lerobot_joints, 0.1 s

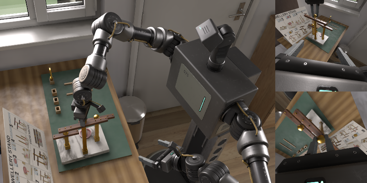R joints 121 10 -124 83 -66 34 -160, 587 -137 313, 0 0 -100, 63 78 1, 25. L joints 87 67 -78 144 -34 -4 -89, 416 141 357, 33 -83 -46, -94 -30 -13, 110. Torso joints 799. Base. Camera 886 645 1503, -38 -53 -76, -87 49 9
{"right_j1.pos": 121.3, "right_j2.pos": 9.9, "right_j3.pos": -123.7, "right_j4.pos": 82.7, "right_j5.pos": -66.1, "right_j6.pos": 33.9, "right_j7.pos": -160.0, "right_grip.pos": 22, "left_j1.pos": 86.9, "left_j2.pos": 66.8, "left_j3.pos": -78.4, "left_j4.pos": 143.9, "left_j5.pos": -34.3, "left_j6.pos": -4.3, "left_j7.pos": -88.9, "left_grip.pos": 100, "t1.pos": 799.0, "forward.pos": 0.0, "left.pos": 0.0, "turn_left.pos": 0.0}

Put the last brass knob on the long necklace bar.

{"right_j1.pos": 120.6, "right_j2.pos": 9.8, "right_j3.pos": -123.9, "right_j4.pos": 82.5, "right_j5.pos": -65.7, "right_j6.pos": 33.5, "right_j7.pos": -160.0, "right_grip.pos": 13, "left_j1.pos": 86.8, "left_j2.pos": 66.7, "left_j3.pos": -78.4, "left_j4.pos": 143.7, "left_j5.pos": -34.3, "left_j6.pos": -4.2, "left_j7.pos": -89.0, "left_grip.pos": 100, "t1.pos": 799.0, "forward.pos": 0.0, "left.pos": 0.0, "turn_left.pos": 0.0}
